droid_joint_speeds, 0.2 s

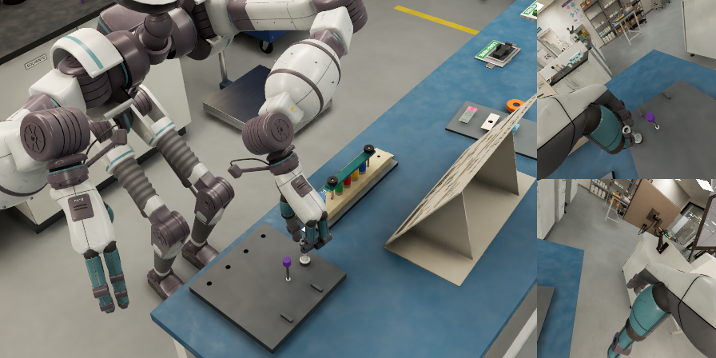R joints 125 74 -54 100 -114 101 -134, 703 -563 296, 0 1 -100, 86 -50 -1, 119, tips 21 -14 152, 30 130 154, 6 130 155. L joints 143 11 -103 91 71 -72 83, 801 -174 97, -1 -1 -100, -100 4 1, 14, tips 22 -40 154, 34 -73 155, 9 -76 155. Torso joints 292. Base. Camera 1399 -837 1116, -53 51 -68, 74 67 -7

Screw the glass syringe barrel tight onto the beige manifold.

[0.00, 0.00, 0.00, 0.00, 0.00, 0.00, 0.00, 0.00, 0.000, 0.000, 0.000, 0.000, 0.000, 0.000, 0.000, 0.000, 0.000, 0.00, 0.00, 0.00, 0.00, 0.00, 0.00, 0.00, 1.00, 0.004, -0.031, -0.010, -0.004, 0.008, -0.004, 0.000, 0.012, -0.010, 0.000, 0.000, 0.000, 0.00]
